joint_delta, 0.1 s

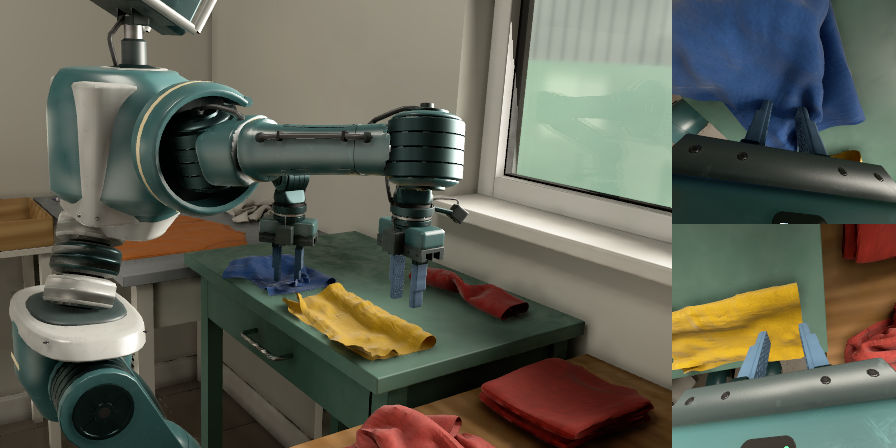R joints 107 65 -116 122 -90 77 55, 376 -275 910, 0 0 -100, 1 -100 0, 38. L joints 90 31 -111 115 81 -71 131, 368 91 837, 0 0 -100, 72 -70 0, 31. Torso joints 378. Base. Camera -340 -1106 1291, 55 80 -24, 83 -56 4

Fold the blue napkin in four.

L511506509510512490499500
